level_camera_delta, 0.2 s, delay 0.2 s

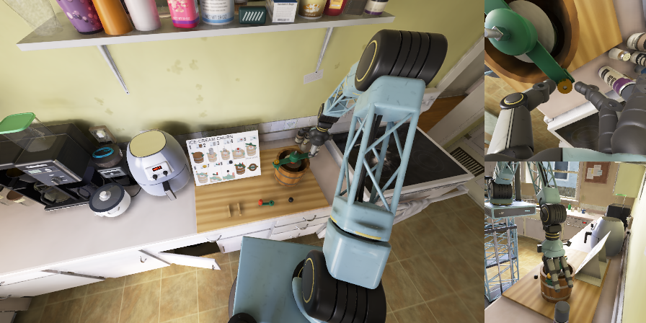R 406 809 688, 3 100 3, 40 -4 92, 34, tips 0 -30 176, 30 125 157, 0 28 178, -30 124 157. Camera 1027, 0 80 60, 100 0 0

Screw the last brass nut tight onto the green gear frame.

R501500500500401500500t500500500i500499500m500500500r500500500
